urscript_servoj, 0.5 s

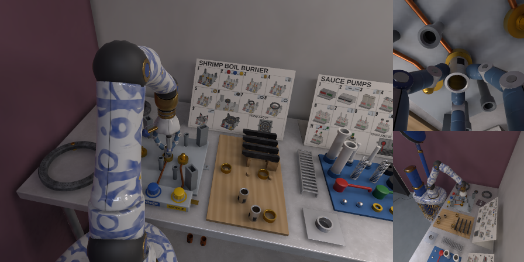R joints -11 24 -9 106 5 50 -24, 500 26 70, 0 0 -100, 92 40 0, 23, tips 0 -20 146, 16 10 146, -17 10 146. Torso joints 448. Base. Camera -159 -168 701, 77 11 -62, 18 -98 6
servoj([-0.1880, 0.4199, -0.1573, 1.8552, 0.0804, 0.8711, -0.4227])
rq_move(213)
set_thumb([0.000, -0.020, 0.146])
set_index([0.016, 0.010, 0.146])
set_middle([-0.017, 0.010, 0.146])
set_torso([0.448])
set_base([0.000, 0.000, 0.0000])

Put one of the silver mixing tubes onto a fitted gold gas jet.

servoj([-0.1876, 0.4235, -0.1565, 1.8571, 0.0811, 0.8650, -0.4234])
rq_move(239)
set_thumb([0.000, -0.009, 0.140])
set_index([0.004, 0.001, 0.139])
set_middle([-0.004, 0.002, 0.139])
